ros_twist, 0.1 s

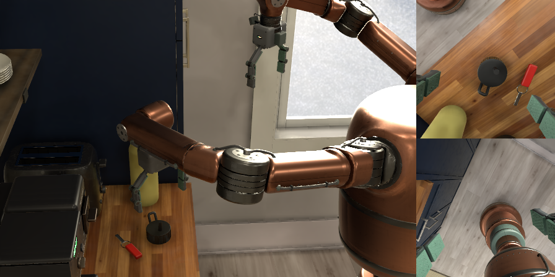R 507 57 338, 0 0 -100, 0 -100 0, 138. L 502 519 128, 1 -4 -100, 13 99 -4, 138. Camera -467 1400 1122, 57 -63 -52, -74 -68 1

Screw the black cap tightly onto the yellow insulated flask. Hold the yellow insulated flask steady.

right_twist: {linear: {x: 0.000, y: 0.000, z: 0.000}, angular: {x: 0.00, y: 0.00, z: 0.00}}
right_gripper: {position: 0.138}
left_twist: {linear: {x: 0.004, y: 0.025, z: -0.018}, angular: {x: 0.07, y: -0.01, z: 0.21}}
left_gripper: {position: 0.138}
